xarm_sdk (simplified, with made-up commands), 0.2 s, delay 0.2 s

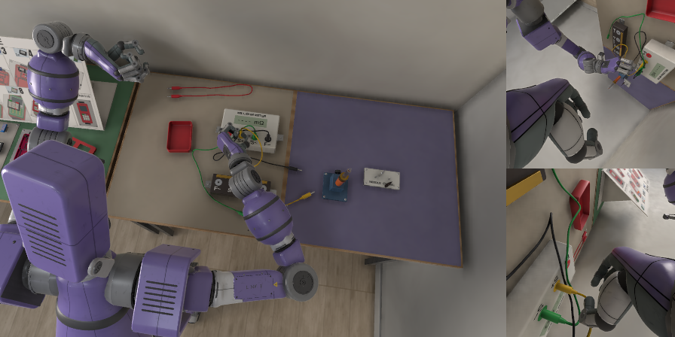R 573 -270 108, 88 -27 -39, 29 96 0, 10, tips 18 29 107, 17 65 108, 7 43 74, -10 40 66. L 626 -33 351, 48 -88 0, 84 46 29, 10, tips 18 -29 107, 18 -65 108, 7 -43 74, -10 -40 66. Base. Camera 121 -371 1068, 33 4 -94, 14 -99 1
right.set_servo_cartesian([573.3, -269.7, 108.0, -179.7, 66.8, 163.4])
right.set_gripper_position(88)
right.move_thumb(17.6, 29.2, 106.5)
right.move_index(17.5, 65.0, 107.9)
right.move_middle(6.6, 43.3, 74.0)
right.move_ring(-9.9, 40.3, 66.2)
left.set_servo_cartesian([626.5, -32.6, 350.9, 89.5, 72.9, 28.2])
left.set_gripper_position(92)
left.move_thumb(17.8, -28.6, 106.6)
left.move_index(17.5, -64.8, 107.6)
left.move_middle(6.6, -43.3, 74.0)
left.move_ring(-10.3, -39.9, 65.8)
base.move(0.0, 0.0, 0.0)

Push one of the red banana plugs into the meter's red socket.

right.set_servo_cartesian([611.0, -275.6, 179.0, -179.9, 66.7, 163.2])
right.set_gripper_position(87)
right.move_thumb(17.5, 29.0, 105.9)
right.move_index(17.4, 65.0, 107.8)
right.move_middle(6.6, 43.5, 73.9)
right.move_ring(-9.9, 40.2, 65.5)
left.set_servo_cartesian([626.7, -32.6, 350.8, 89.6, 72.9, 28.2])
left.move_thumb(17.8, -27.9, 106.7)
left.move_index(17.2, -65.0, 107.9)
left.move_middle(6.5, -43.4, 74.0)
left.move_ring(-10.3, -39.9, 65.9)
base.move(0.0, -0.1, 0.0)
